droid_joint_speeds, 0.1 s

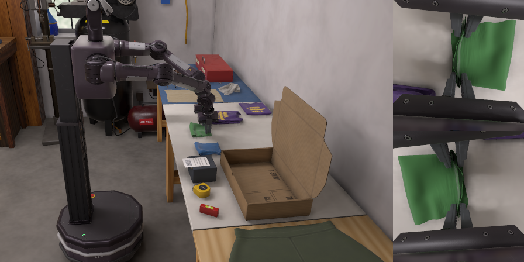R joints 88 0 -127 43 -49 27 54, 642 -30 25, 8 18 -98, 100 2 9, 8. L joints 90 6 -127 51 -47 24 57, 640 63 28, 10 -17 -98, -100 -2 -9, 11. Torso joints 738. Base. Camera 273 -1819 902, 15 89 -43, 99 -15 4

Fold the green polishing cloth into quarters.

[-0.05, -0.10, -0.05, -0.20, 0.00, 0.10, -0.04, 0.81, -0.02, -0.05, -0.03, -0.13, -0.01, 0.08, -0.04, 0.81, 0.000, 0.000, 0.000, 0.00]
